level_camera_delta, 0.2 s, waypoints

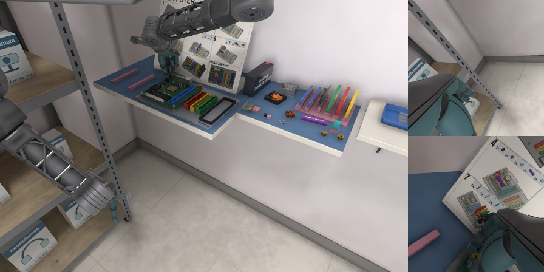R -144 451 933, -1 100 0, 31 1 95, 6, tips 15 37 123, 23 55 124, 6 60 125, -10 40 64. L -307 732 498, 0 100 -1, 34 -1 -94, 96, tips 15 12 123, 21 -106 124, 4 -106 125, -13 -107 122. Camera 1364, 0 64 77, 100 0 0

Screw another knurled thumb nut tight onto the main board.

R502500501500558499494t502520492i499491496m500489495r500500498 L500500500
